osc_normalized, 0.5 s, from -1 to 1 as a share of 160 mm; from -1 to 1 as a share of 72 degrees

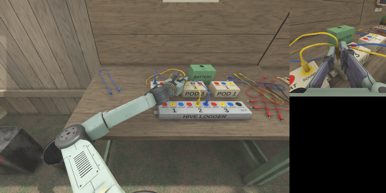R 850 -218 108, 76 -63 -18, -64 -77 -1, 11. Base. Head 0 40. Camera 241 0 502, 76 0 -64, 0 -100 0

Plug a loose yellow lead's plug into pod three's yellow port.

[0.096, -0.082, -0.005, 0.000, 0.000, 0.000, 1.00, 0.000, 0.000, 0.000, 0.000, 0.000]
